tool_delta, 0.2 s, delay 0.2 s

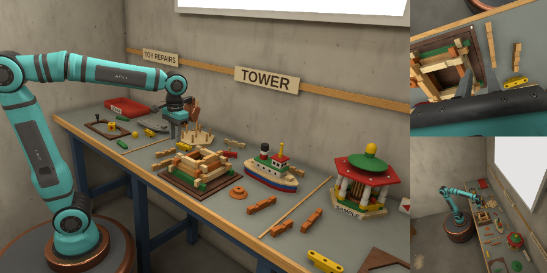R -104 493 1121, 0 100 -1, -69 1 72, 26. Base. Camera 636, 1 40 92, 100 -4 0

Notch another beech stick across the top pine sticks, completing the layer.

R511545554499500501500
